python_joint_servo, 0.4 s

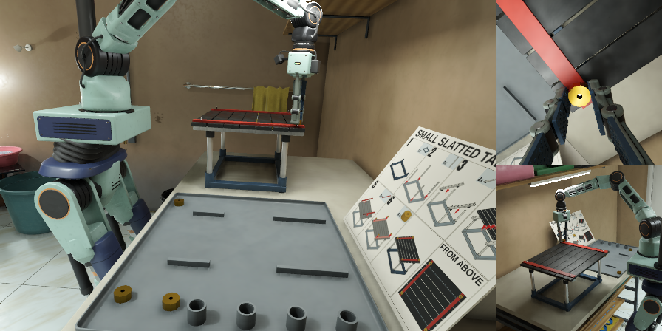R joints 30 51 61 81 -45 74 -124, 594 57 251, 0 0 -100, 37 93 0, 26. Torso joints 417. Base. Camera 474 -890 362, -2 96 -28, 100 4 5
arm.servo_j([0.517, 0.894, 1.068, 1.419, -0.793, 1.290, -2.156])
arm.gripper.move(0.026)
torso.move(0.417)
base.move(0.000, 0.000, 0.000)

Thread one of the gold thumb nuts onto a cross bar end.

arm.servo_j([0.466, 0.838, 0.948, 1.421, -0.694, 1.235, -1.547])
arm.gripper.move(0.016)
torso.move(0.418)
